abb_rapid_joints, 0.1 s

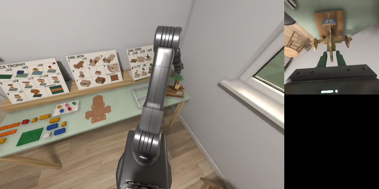R joints 10 48 67 -25 65 96, 635 -252 199, -4 -38 -92, 100 -9 0, 30. Torso joints 420. Base. Camera -88 7 711, 68 7 -73, 10 -100 0
MoveAbsJ [10.3,47.6,67.0,-25.0,65.3,95.5], vmax, fine, tool0;
g_MoveTo 29.7;
Set_torso [419.9];
Set_base [0.0,0.0,0.0];

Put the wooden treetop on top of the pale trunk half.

MoveAbsJ [10.3,47.2,66.7,-24.8,66.0,95.2], vmax, fine, tool0;
Set_base [0.0,0.1,0.0];
